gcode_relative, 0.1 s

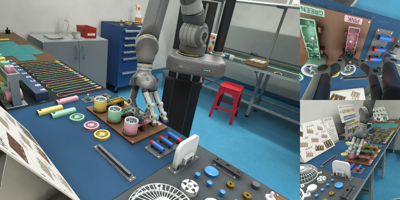R 446 -166 78, 25 6 -97, 47 86 17, 4, tips 0 -14 175, 30 106 172, 0 13 177, -30 98 176. Base. Camera 1206 -52 502, -90 -10 -42, -16 98 12

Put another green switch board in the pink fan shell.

G91 G1 X-1.0 Y-0.1 Z-2.4 A0.0 B0.0 C0.0 S0.0
